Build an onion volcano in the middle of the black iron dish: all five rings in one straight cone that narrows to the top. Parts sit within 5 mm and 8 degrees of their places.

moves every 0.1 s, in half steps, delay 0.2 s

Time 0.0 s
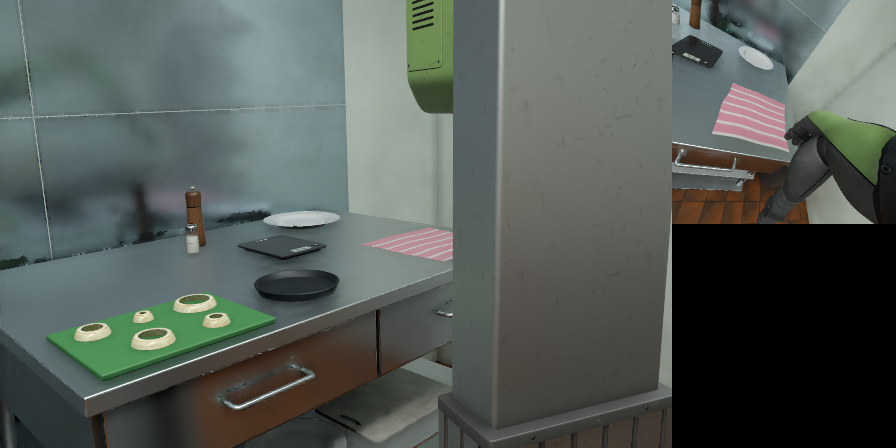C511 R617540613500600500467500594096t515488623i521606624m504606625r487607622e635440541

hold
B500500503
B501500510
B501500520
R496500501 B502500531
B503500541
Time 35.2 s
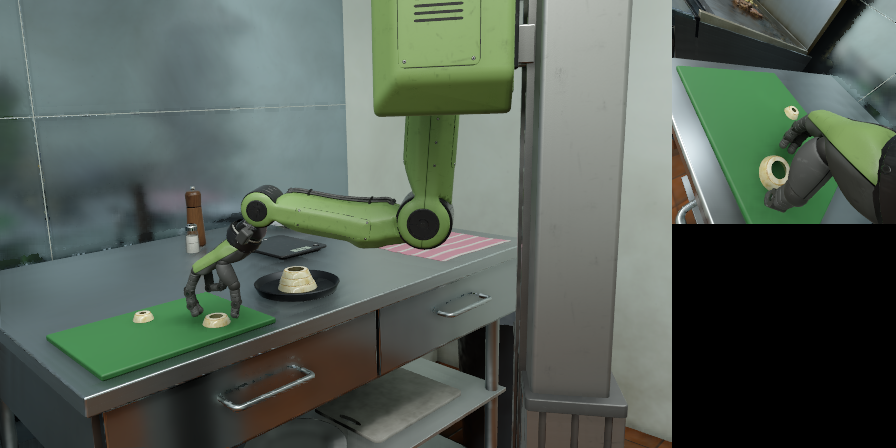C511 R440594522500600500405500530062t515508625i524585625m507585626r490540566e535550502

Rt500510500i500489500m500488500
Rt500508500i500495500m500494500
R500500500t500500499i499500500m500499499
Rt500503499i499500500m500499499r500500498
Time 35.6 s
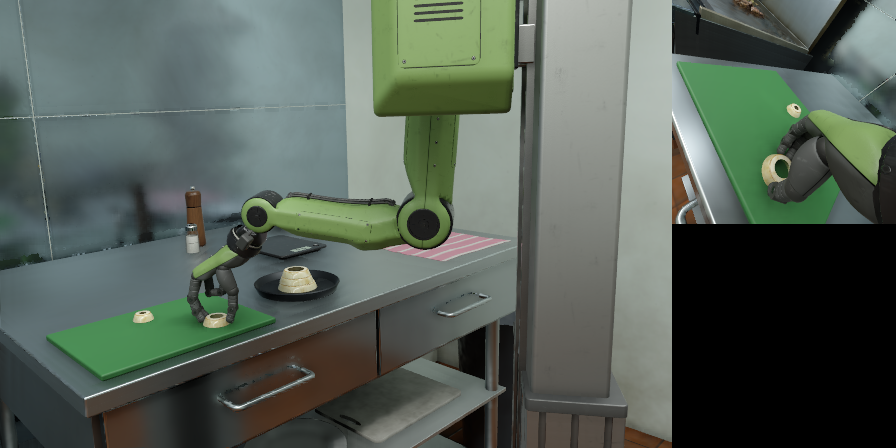C511 R440596522500600500405500530038t515518625i524571625m507572626r490540566e536550501

Rr500500497
Rt500505499i500497499m500496499
Rr500500497
Ri500497500r500501498
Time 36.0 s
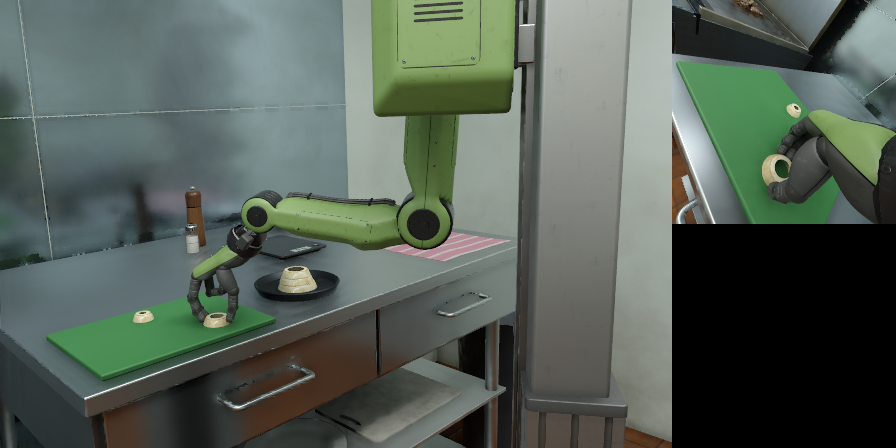C511 R440596522500600500405500530039t515518624i523572626m507573625r490540564e536550501

R500498500i500498500r500501498
R500484500t500505500
R503470503500502502500
R510458518500508502500
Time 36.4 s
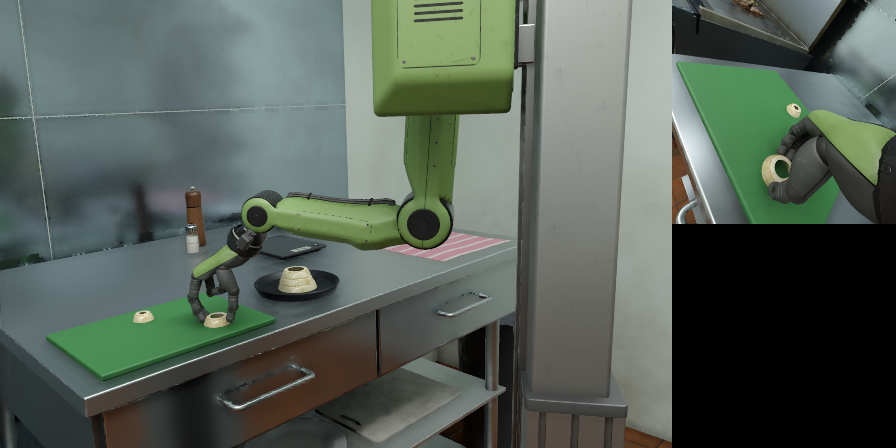C511 R441595522500600500405501530038t515518624i524571625m507572625r490541561e536550501

R523458538500516500500
R538464561500526498500
R550474581500534500500
R554482589500538500500
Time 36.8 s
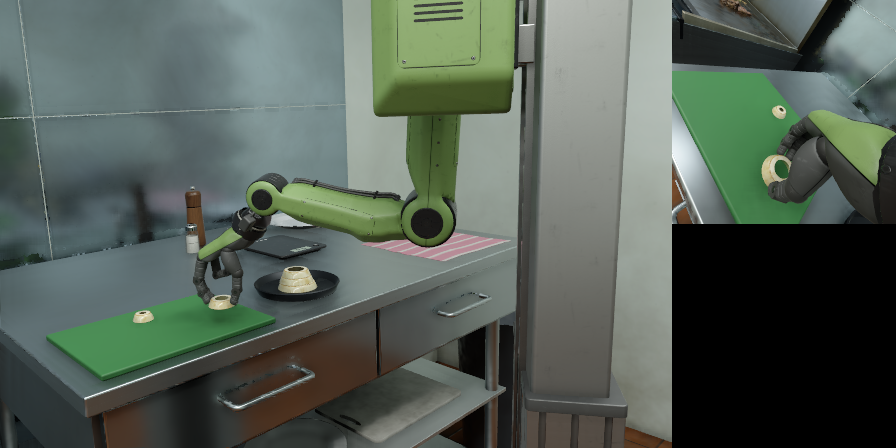C511 R443588527500600500407500537038t515519625i524571625m507572625r490541561e538550505

R551486587500538500500
R549488584500538500500
R548488580500538500500
R545488574500538498500
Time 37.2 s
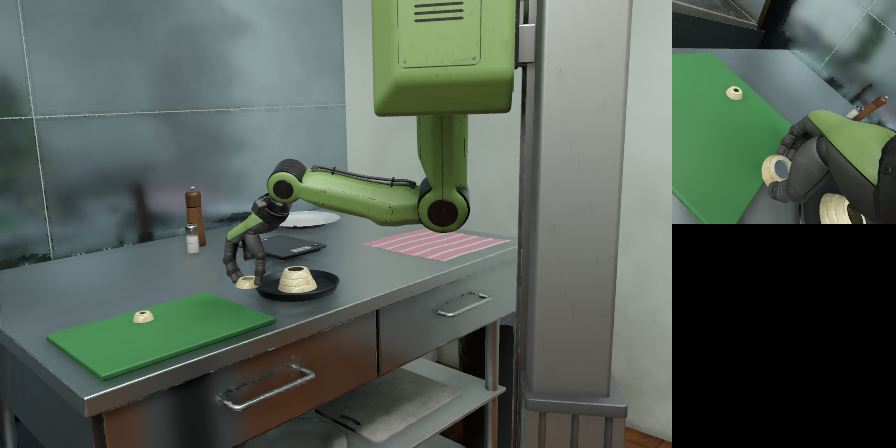C511 R454584545499600500420500560038t515519625i524571625m507572625r490541561e546546520

R542490571500538498500
R539490565500538500500
R536492562500538500500
R533492556500538500500
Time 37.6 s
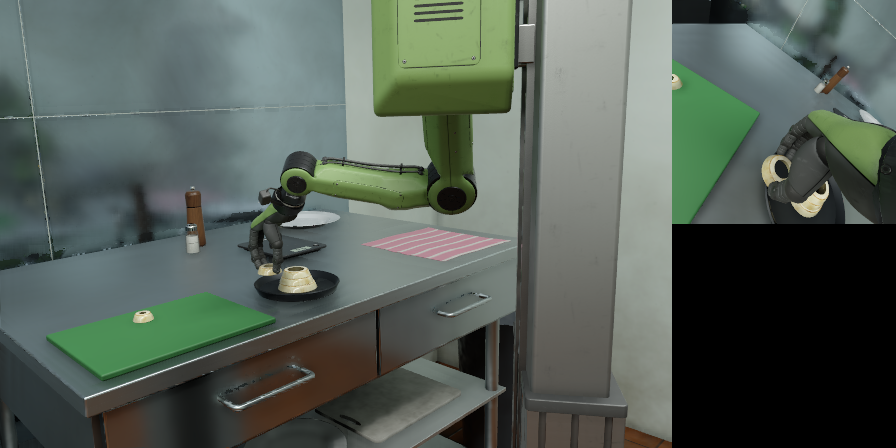C511 R463582559500600500440500580038t515519625i524571625m507572625r490541561e552540533

R532494553500538498500
R531494549500538498500
R529496547500538500500
R523502540500534500500
